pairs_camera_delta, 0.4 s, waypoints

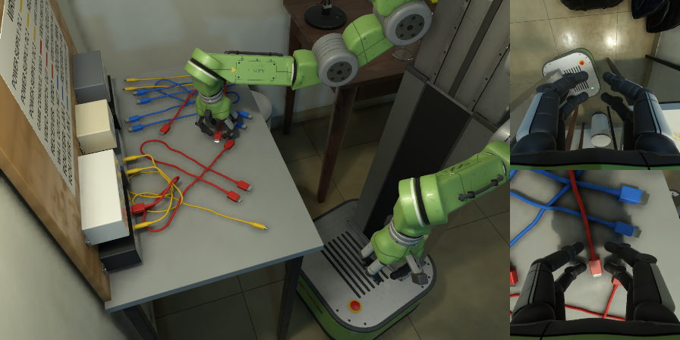R -101 -119 1149, 5 46 89, 96 21 -17, 29, tips 19 -23 146, 18 22 147, -18 22 146, -18 -22 147. L 270 207 849, -1 63 78, -98 15 -13, 20, tips 18 18 147, 18 -18 147, -18 -18 147, -18 18 147. Base. Camera 841, 0 -63 -78

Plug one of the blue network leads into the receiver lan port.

R: position x=+0 y=-2 z=-1 grip=-1 thumb thumb_x=+0 thumb_y=+1 thumb_z=+0 index index_x=+0 index_y=+0 index_z=+0 middle middle_x=+0 middle_y=+0 middle_z=+0 ring ring_x=+0 ring_y=+0 ring_z=+0 | L: position x=+0 y=+0 z=+0 grip=-1 thumb thumb_x=+0 thumb_y=-1 thumb_z=+0 index index_x=+0 index_y=-1 index_z=+1 middle middle_x=+0 middle_y=+0 middle_z=+0 ring ring_x=+0 ring_y=+1 ring_z=+0 | base forward=+0 left=+0 turn_left=+0.0
